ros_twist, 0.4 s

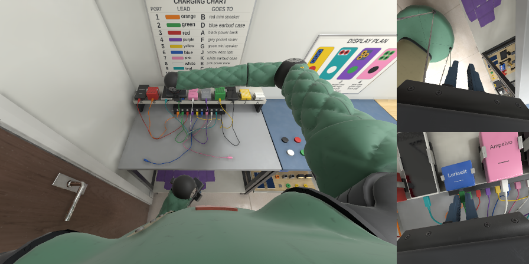R 816 -1 952, 40 -6 -92, -16 -99 -1, 12. L 277 -30 812, 4 -23 -97, 63 -75 20, 21. Base. Head -9 54. Camera 130 -13 1550, 57 -9 -82, -16 -99 0

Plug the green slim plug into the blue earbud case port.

right_twist: {linear: {x: 0.020, y: -0.004, z: -0.001}, angular: {x: 0.00, y: 0.00, z: 0.00}}
right_gripper: {position: 0.000}
left_twist: {linear: {x: 0.000, y: 0.000, z: 0.000}, angular: {x: 0.00, y: 0.00, z: 0.00}}
left_gripper: {position: 0.021}
cmd_vel: {linear: {x: 0.000, y: 0.000}, angular: {z: 0.000}}
head: {pan: 0.00, tilt: 0.00}
